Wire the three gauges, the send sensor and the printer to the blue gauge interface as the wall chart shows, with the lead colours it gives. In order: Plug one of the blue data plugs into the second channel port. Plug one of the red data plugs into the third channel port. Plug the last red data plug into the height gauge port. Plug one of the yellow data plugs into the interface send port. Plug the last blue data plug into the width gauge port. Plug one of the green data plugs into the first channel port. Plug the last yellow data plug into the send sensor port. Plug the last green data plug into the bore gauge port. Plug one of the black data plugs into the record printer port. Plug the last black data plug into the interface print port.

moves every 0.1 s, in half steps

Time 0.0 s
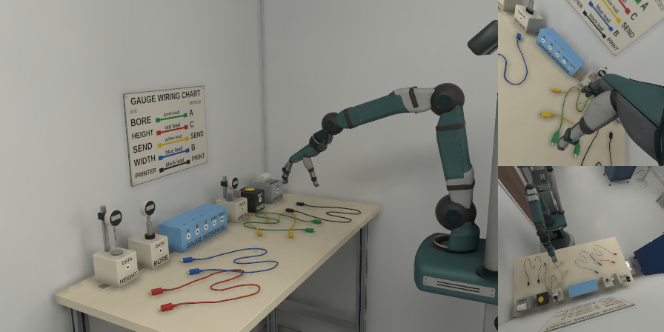C513 R544608658500600501413500549096t515488623i521606624m504606625e646536605

hold
Rm500498500
Ri498500500m500481499
Ri496500500m500456485
Ri495500500m501445462
Rm502459456
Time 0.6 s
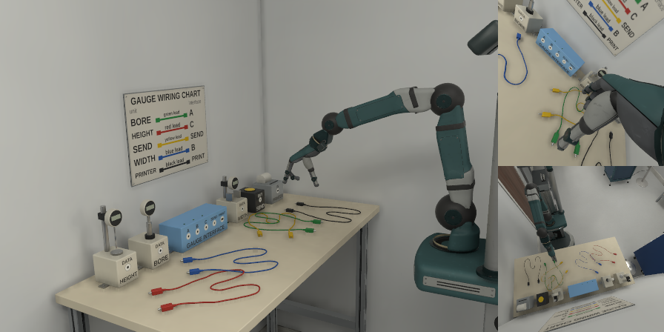C513 R544608658500600501413500549076t515488623i517605624m505553600e646536605

Ri498500500m502482469
Rm501496487
Rm500499494
Rm500500495
R500496500
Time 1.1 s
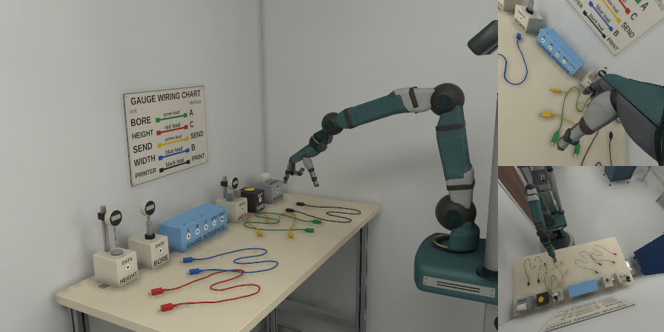C513 R544608658500600501413500549072t515488623i516605624m506544575e646536605

R500490500e500490500
R500478500e500476500
R500468500e500464500
R500458500e500458500
R500448500e502456499
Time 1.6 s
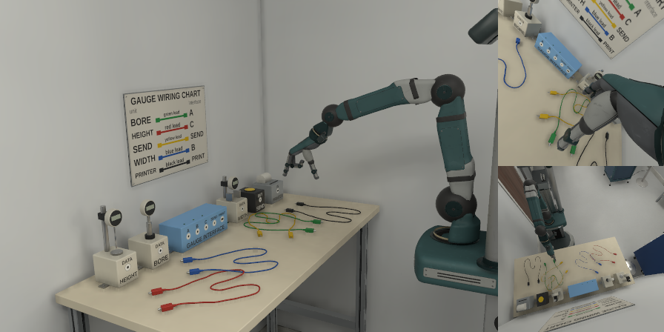C513 R544600658500600501413500549072t515488623i516605624m506544574e646530605

R500446500e502456499
R500452500e500458500
R500456500e500458500
R500458500e500458500
R500456500e500458500
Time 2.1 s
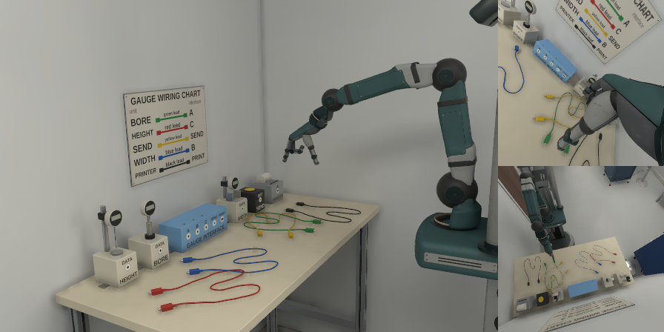C513 R544588658500600501413500549072t515488623i516605624m506544574e646518604

R500458500e500458500
R500460500e500458500
R500460500e500458500
R500456502e500458500
R500458502e500458500
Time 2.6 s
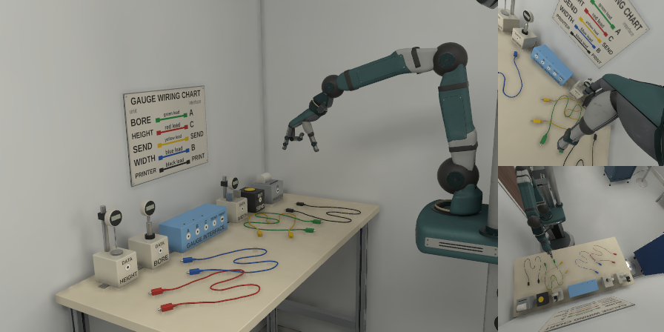C513 R544576659500600501413500549072t515488623i516605624m506544574e646507604

R500460500e500458500
R500460500e500458500
R500458500e500458500
R500458500e500458500
R500460500e500458500
